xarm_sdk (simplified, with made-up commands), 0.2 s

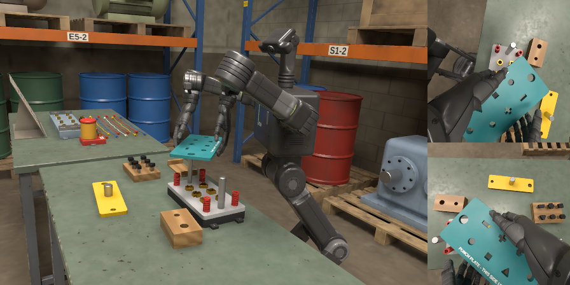R 362 58 236, -50 38 -78, 83 -7 -56, 24, tips 69 88 87, 31 123 114, 5 130 121, -20 123 115, -44 104 100. L 323 73 249, 77 -10 -64, 53 -46 71, 23, tips 69 -88 86, 31 -123 114, 6 -130 121, -20 -123 115, -44 -104 100. Base. Camera 531 1344 589, -18 -95 -27, -98 17 5
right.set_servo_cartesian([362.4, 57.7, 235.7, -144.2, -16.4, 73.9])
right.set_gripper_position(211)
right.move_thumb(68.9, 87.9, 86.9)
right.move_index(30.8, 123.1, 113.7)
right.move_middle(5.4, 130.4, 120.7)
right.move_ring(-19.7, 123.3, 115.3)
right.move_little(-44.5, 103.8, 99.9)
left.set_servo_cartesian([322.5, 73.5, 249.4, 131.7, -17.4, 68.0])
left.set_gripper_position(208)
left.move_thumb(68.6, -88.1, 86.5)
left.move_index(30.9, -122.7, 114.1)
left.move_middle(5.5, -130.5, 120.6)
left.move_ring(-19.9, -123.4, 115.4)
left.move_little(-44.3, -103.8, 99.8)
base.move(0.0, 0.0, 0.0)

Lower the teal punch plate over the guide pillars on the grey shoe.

right.set_servo_cartesian([347.0, 85.5, 235.9, -142.8, -17.1, 83.4])
right.set_gripper_position(75)
right.move_thumb(69.0, 88.0, 87.0)
right.move_index(30.9, 101.1, 121.8)
right.move_middle(5.5, 129.8, 120.6)
right.move_ring(-19.7, 123.5, 115.2)
right.move_little(-41.0, 89.1, 106.2)
left.set_servo_cartesian([328.0, 87.0, 252.9, 129.2, -16.9, 78.7])
left.set_gripper_position(74)
left.move_thumb(68.8, -87.9, 86.6)
left.move_index(29.3, -98.3, 123.5)
left.move_little(-41.0, -90.5, 105.8)
